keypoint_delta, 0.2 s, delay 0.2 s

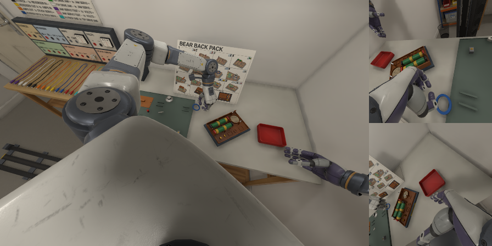R 418 485 128, -83 41 38, 56 60 57, 96, tips 15 -12 123, 21 106 124, 4 106 125, -13 107 122, -28 104 102. L 101 586 440, -27 96 4, -48 -17 86, 4, tips 18 -32 105, 19 -59 107, 6 -43 72, -10 -40 65, -21 -39 58. Base. Head 47 60. Camera 631, 0 87 49, 100 0 0

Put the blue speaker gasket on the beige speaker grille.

R500500500t500500500i500500500r500500500l500500500 L482503504498499510500501501t500500501i499497501m500500501r500500501l500500502 B500500500
